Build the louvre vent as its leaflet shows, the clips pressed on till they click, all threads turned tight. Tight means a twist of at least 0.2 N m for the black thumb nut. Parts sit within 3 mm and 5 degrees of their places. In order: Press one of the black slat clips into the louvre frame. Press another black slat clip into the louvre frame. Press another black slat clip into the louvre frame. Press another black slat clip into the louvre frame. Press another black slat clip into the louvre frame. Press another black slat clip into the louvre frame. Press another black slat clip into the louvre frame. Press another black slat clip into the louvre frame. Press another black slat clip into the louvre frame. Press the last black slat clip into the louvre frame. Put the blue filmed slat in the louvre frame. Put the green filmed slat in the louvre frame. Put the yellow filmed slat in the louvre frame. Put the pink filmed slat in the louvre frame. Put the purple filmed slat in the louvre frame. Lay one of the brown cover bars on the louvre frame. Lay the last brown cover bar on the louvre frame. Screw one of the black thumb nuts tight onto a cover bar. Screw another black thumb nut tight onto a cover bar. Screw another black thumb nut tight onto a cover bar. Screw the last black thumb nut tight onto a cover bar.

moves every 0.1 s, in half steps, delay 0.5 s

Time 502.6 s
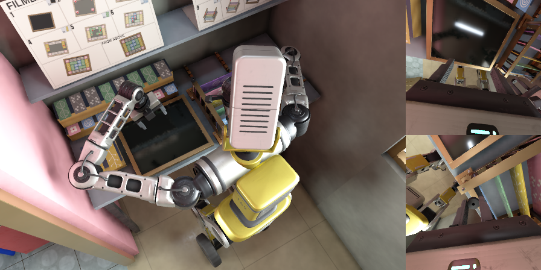C563 R524774411500600501478499598025e577733453 L451752396519598510581479555085e410716328

R500502500
R500506500
R501510502
R501510502
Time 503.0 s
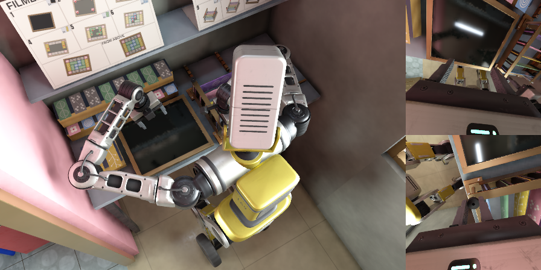C563 R518777405500600500454500589025e571732453 L451752396519598510581479555085e410715328

R502512499
R502512499502502499500
R500508500
R500502500500500500500
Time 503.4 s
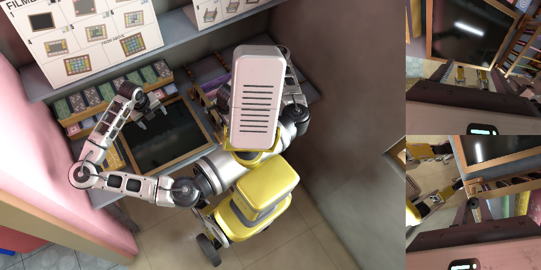C563 R518777405500600500454500589025e571732453 L451752396519598510581479555085e410715328

hold
hold
R500502500500546500500
R500502500500592500500
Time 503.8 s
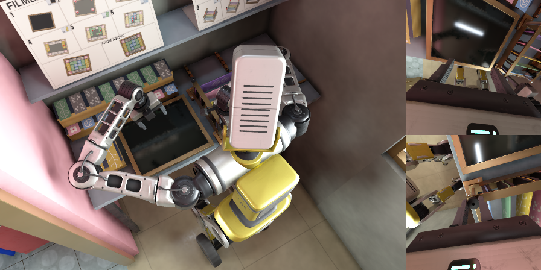C563 R518780405500600500455500589024e571733453 L451752396519598510581479555085e410715328

R500502500500612500500
R500502500500614500500
R500502500500614500500
R500502500501616502500
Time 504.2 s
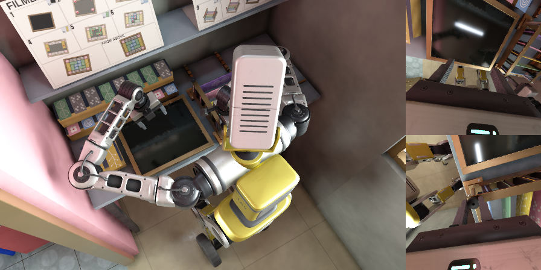C563 R518780405500600500455500589024e571733453 L451752396519598510581479555085e410715328

R500502500501616502500e500500500
R500502500500614500500
R500502500500614500500
R500502500498614501500
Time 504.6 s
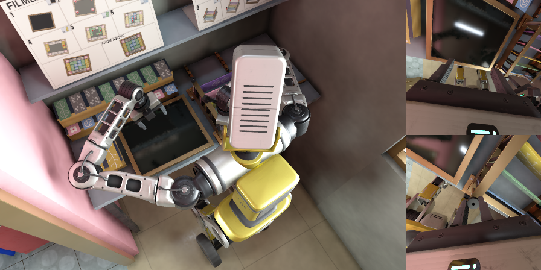C563 R518780405500600500526500596024e571735453 L451752396519598510581479555085e410715328

R500502500498614501500
R500502500500616500500
R500502500501616502500
R500502500501614502500
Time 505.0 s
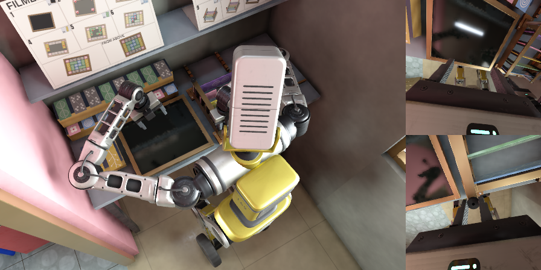C563 R518780405500600500589500545024e571735453 L451752396519598510581479555085e410716328

R498502501500614500500
R498502501501616502500e502482504
R498502501501616502500e505474507
R498502501501614502500
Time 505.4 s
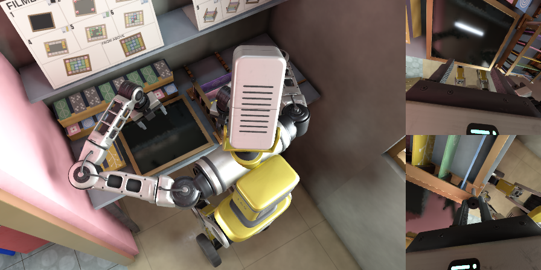C563 R518780405500600500593500464024e571737453 L451752396519598510581479555085e410715328

R498502501501614502500
R498502501501614502500
R498502501501614502500
R498502501501614502500e500502500
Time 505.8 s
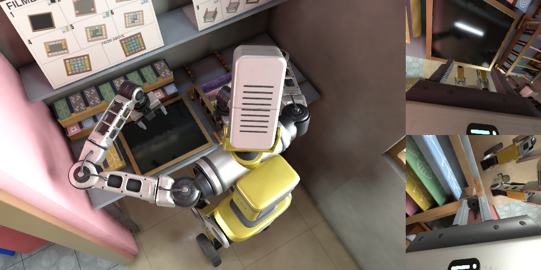C563 R518780405500600500536500407024e571736453 L451752396519598510581479555085e410715328

R498502501501614502500
R500502500501614502500
R500502500500614500500
R500502500498606501511
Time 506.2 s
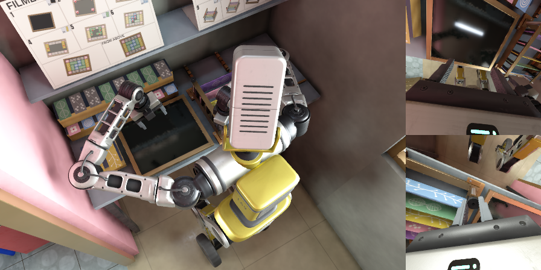C563 R518780405500600500446500416024e571736453 L451752396519598510581479555085e410715328

R500502500498568501500
R500502500500526500500
hold
hold
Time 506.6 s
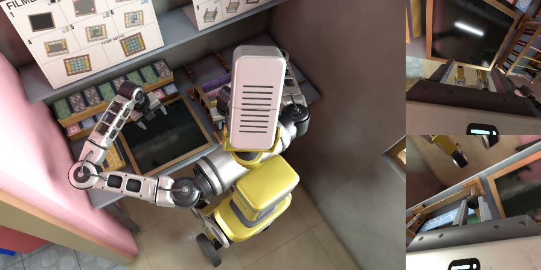C563 R518780405500600501401500483024e571736453 L451752396519598510581479555085e410716328

hold
R498500501500454500500
R498500501500408500500
R500500500500388500500
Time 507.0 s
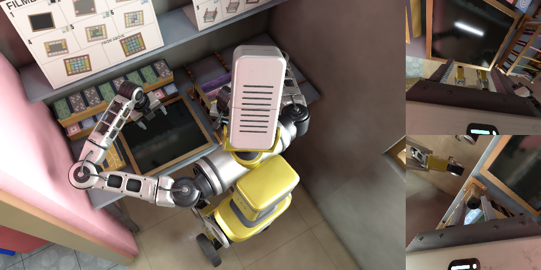C563 R518780405500600500403500524035e571738452 L451752396519598510581479555085e410716328

R502500499500386500500e503488503
R500500500500386500500
R500500500500386500500
R500500500500388500500
R500500500500388500500
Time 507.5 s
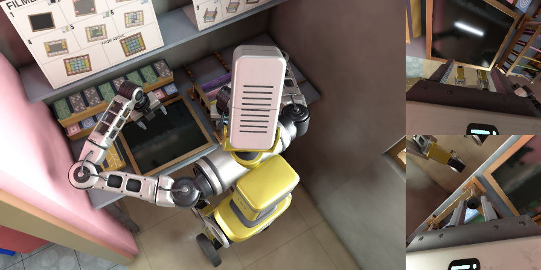C563 R518780405500600500400500492035e571738452 L451752396519598510581479555085e410715328

R500498500500386500500
R500500500500386500500
R500500500500386500500
R500500500500388500500
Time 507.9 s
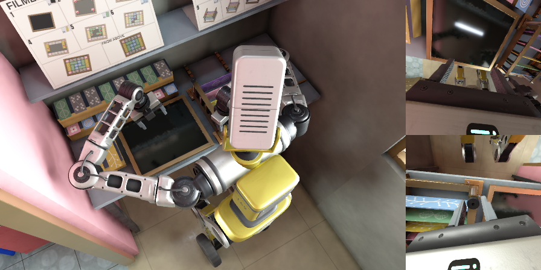C563 R518780405500600500432500427035e571736453 L451752396519598510581479555085e410716328

R500500500500388500500e503488503
R500500500500386500500
R500500500502386499500
R500500500502386499500
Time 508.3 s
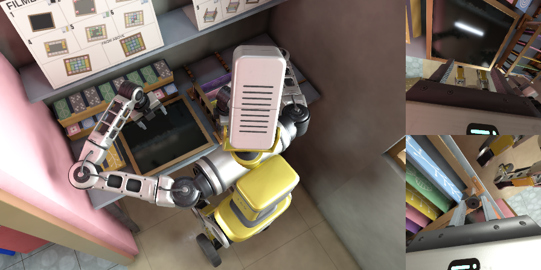C563 R518780405500600500518500402035e571735453 L451752396519598510581479555085e410716328

R500500500500386500500
R502500499500388500500
R502500499500388500500
R500500500500386500500
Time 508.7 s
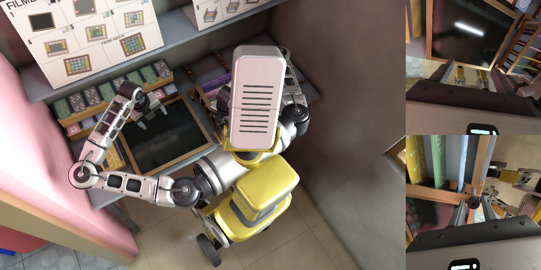C563 R518780405500600500585500448035e571733453 L451752396519598510581479555085e410715328

R500500500501386497500
R500500500502388499500
R500500500500388500500
R501500502500386500500e505490502
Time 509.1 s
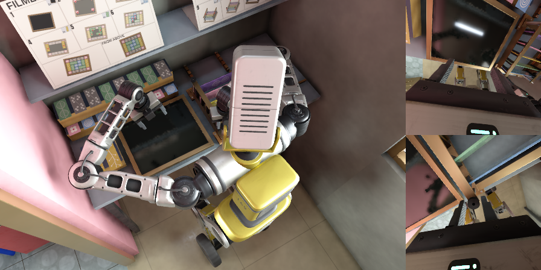C563 R518780405499600500596500528035e571733453 L451752396519598510581479555085e410715328

R500500500500386500500
R498498501502394499500
R500498500502432499500
R500500500
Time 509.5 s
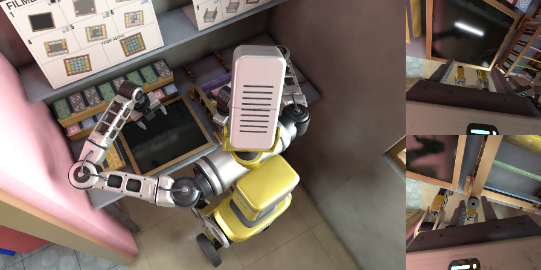C563 R518780404500600500553500585035e571732453 L451752396519598510581479555085e410715328

hold
R500500500500500500465
hold
R500500500
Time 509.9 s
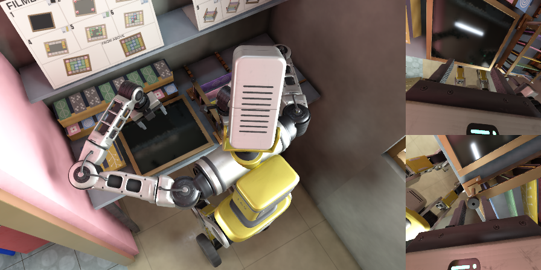C563 R518780405500600500465500594035e571731453 L451752396519598510581479555085e410716328

hold
hold
hold
R500500500500548500500
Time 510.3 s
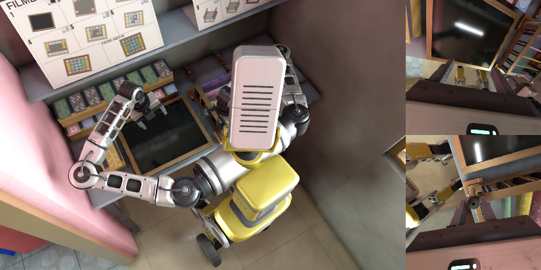C563 R518780405500600501454499589026e571731453 L451752396519598510581479555085e410716328

R500500500498594501500
R500500500498612501500
R500500500498612501500
R500500500498614501500
R500500500498614501500e502498499
R500500500498614501500
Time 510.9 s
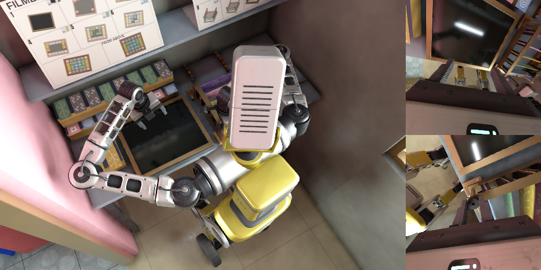C563 R518780405500600501466499594025e571731453 L451752396519598510581479555085e410716328

R500500500499612503500
R500500500501612502500
R500500500501614502500
R500500500498614501500
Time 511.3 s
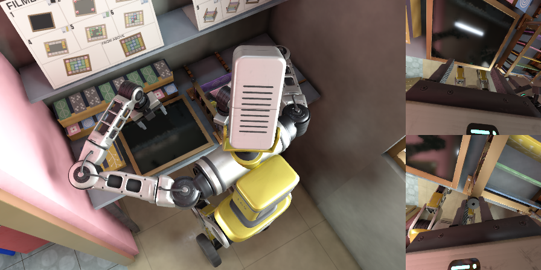C563 R518780405500600500555500583025e571733453 L451752396519598510581479555085e410716328

R500500500499614503500
R500500500501614502500e500498500
R500500500500614500500
R498500501500612500500
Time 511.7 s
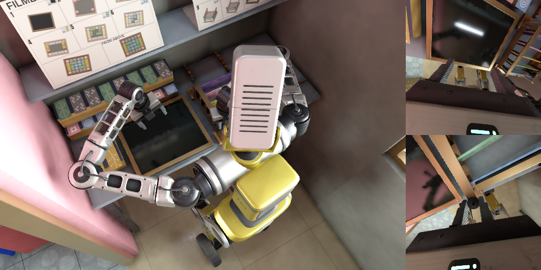C563 R518780405500600501597500526025e571733453 L451752396519598510581479555085e410715328

R498500501500612500500
R498500501501614502500
R500500500501614502500
R500500500501614502500
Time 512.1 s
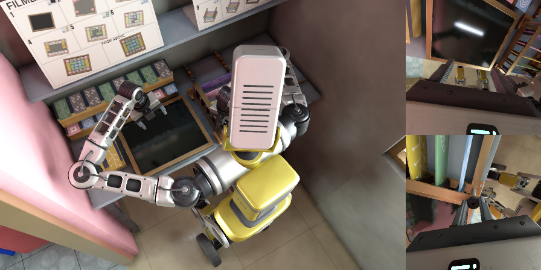C563 R518780405500600500584500445025e571734453 L451752396519598510581479555085e410715328

R500500500500614500500e497500499
R500500500500614500500
R500500500500612500500
R500500500500612500500
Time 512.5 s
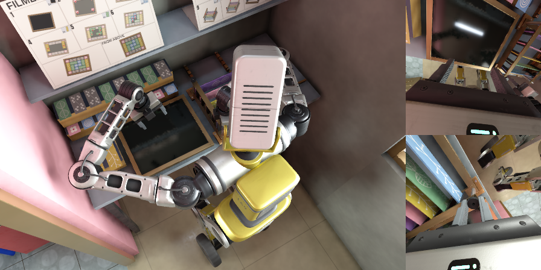C563 R518780405500600500505500400025e571735453 L451752396519598510581479555085e410715328

R500500500500614500500
R500500500501614502500
R500500500501606502510
R500500500498568501500
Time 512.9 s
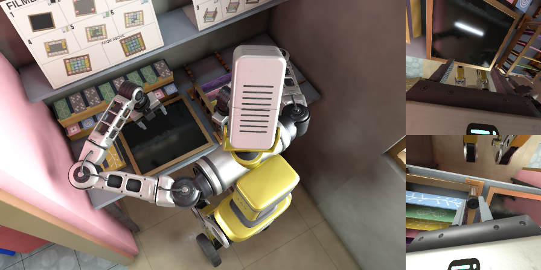C563 R518780405500600500437500422025e571736453 L451752396519598510581479555085e410715328

hold
R500500500500504500500
hold
hold
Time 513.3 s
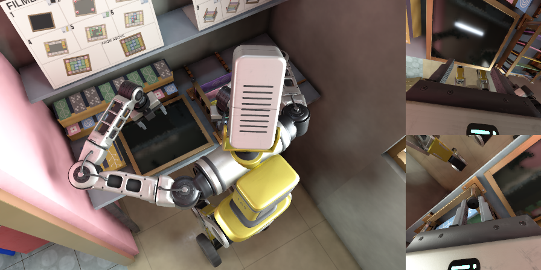C563 R518780405500600501400500504025e571737452 L451752396519598510581479555085e410715328

R500500500500452500500e501490502
R500500500500406500500
R501500502500388500500
R500500500500388500500
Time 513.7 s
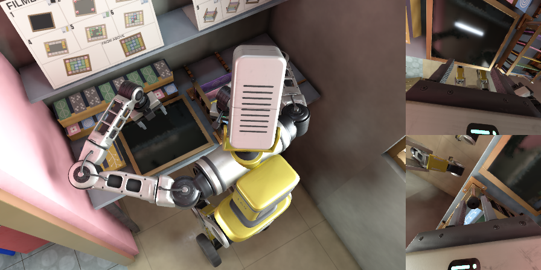C563 R518780405500600500403500524035e571738452 L451752396519598510581479555085e410715328

R500500500500388500500
R500500500500386500500
R500500500500386500500
R500500500500386500500
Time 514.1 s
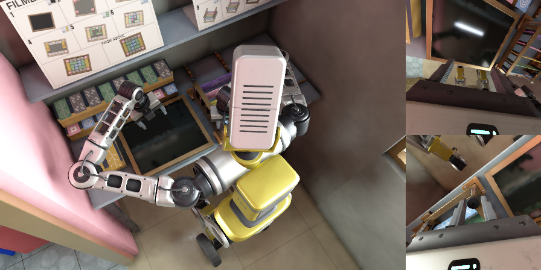C563 R518780405500600500402500481035e571737453 L451752396519598510581479555085e410715328

R500500500500388500500
R500500500500388500500e501488502
R500500500500386500500
R500500500500386500500
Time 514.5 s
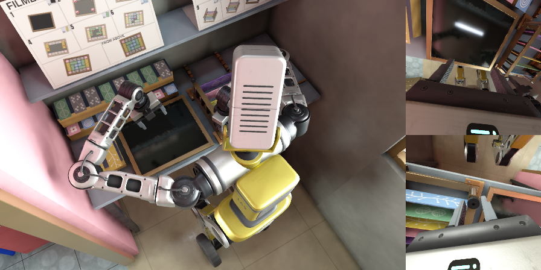C563 R518780405500600500439500420035e571736453 L451752396519598510581479555085e410715328

R500500500500388500500
R500500500500388500500
R500500500500386500500
R500500500500386500500
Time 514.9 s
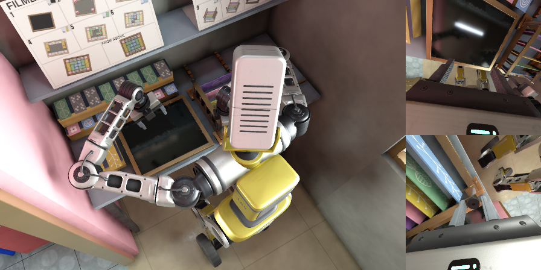C563 R518780405500600500528500404035e571735453 L451752396519598510581479555085e410715328

R500500500502386499500
R500500500502386499500
R500500500500386500500e500488500
R500500500499388498500
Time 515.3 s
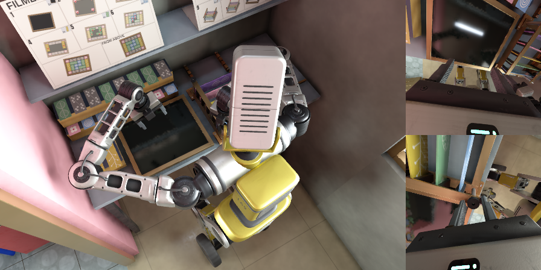C563 R518780405500600500585500447035e571734453 L451752396519598510581479555085e410715328

R500500500500388500500
R500500500500386500500
R500500500500386500500
R500500500502388499500
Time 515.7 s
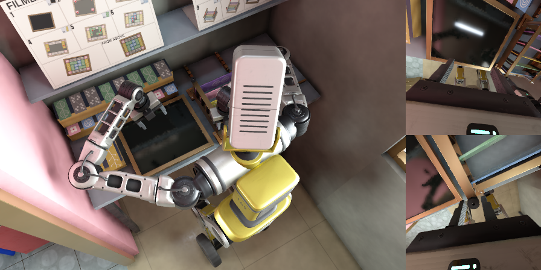C563 R518780405500600500592500538035e571733453 L451752396519598510581479555085e410715328

R500500500502388499500
R500500500500394500500
R500500500500432500500
hold
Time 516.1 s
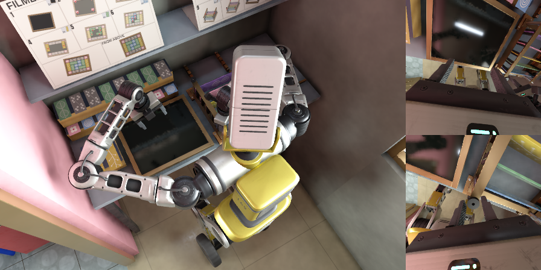C563 R518780405500600500534500594035e571732453 L451752396519598510581479555085e410715328

R500500500500496500500
R500500500500500500465
hold
hold
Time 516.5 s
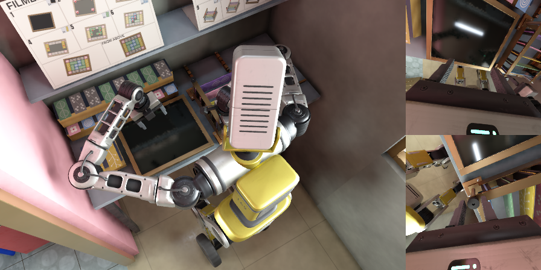C563 R518780405500600500459500591035e571731453 L451752396519598510581479555085e410715328

hold
hold
hold
R500500500500546500500
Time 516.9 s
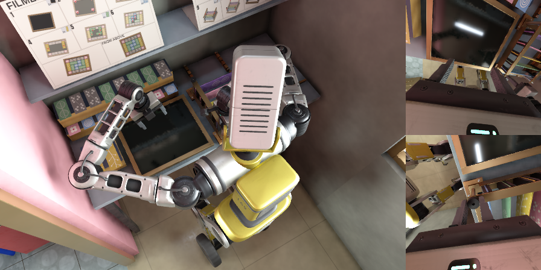C563 R518780405500600500454500589026e571731453 L451752396519598510581479555085e410715328

R500500500500592500500
R500500500500612500500e501498502
R500500500500614500500
R500500500500614500500
R500500500500612500500
R500500500498612501500
R500500500498614501500
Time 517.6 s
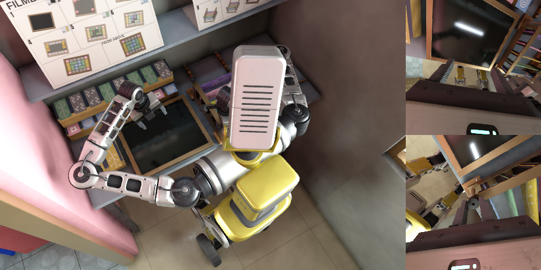C563 R518780405500600500486500599026e571732453 L451752396519598510581479555085e410715328

R500500500501614502500
R500500500501614502500e500500500
R500500500499614503500
R500500500499614503500
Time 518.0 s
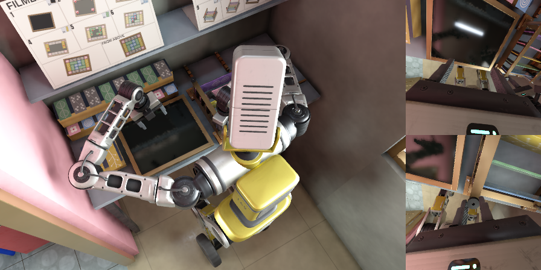C563 R518780405500600500555500583026e571732453 L451752396519598510581479555085e410716328

R500500500501614502500
R500500500501614502500
R500500500501612502500
R498500501501612502500e500500500
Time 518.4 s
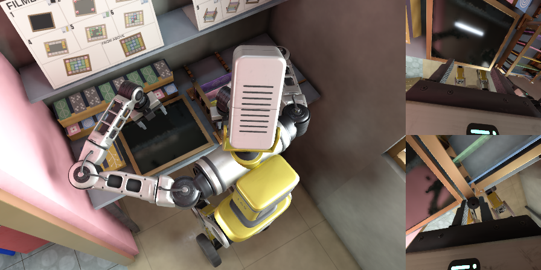C563 R518780405500600501600500505026e571733453 L451752396519598510581479555085e410716328

R498500501501614502500
R498500501501614502500
R500500500501614502500
R500500500501614502500
